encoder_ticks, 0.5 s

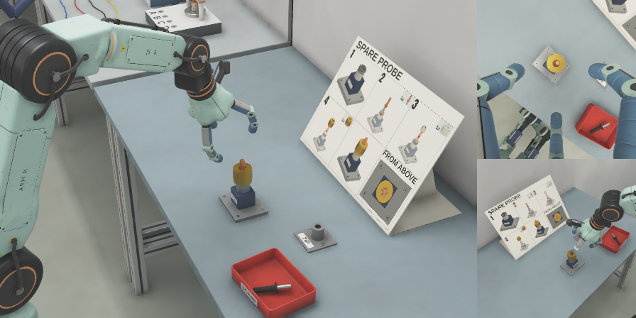R joints -39 4 104 -12 39 110, 412 315 212, 34 24 -91, 44 -90 -8, 90, tips 0 -53 147, 46 26 146, -47 27 147. Torso joints 179. Camera 201 -1008 1066, 14 81 -56, 98 -19 -2
1604,2092,3234,1912,2491,3296,90,0,-53,147,46,26,146,-47,27,147,179

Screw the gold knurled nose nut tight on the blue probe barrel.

1599,2020,3336,1857,2372,3350,91,0,-53,146,46,27,146,-46,26,147,179
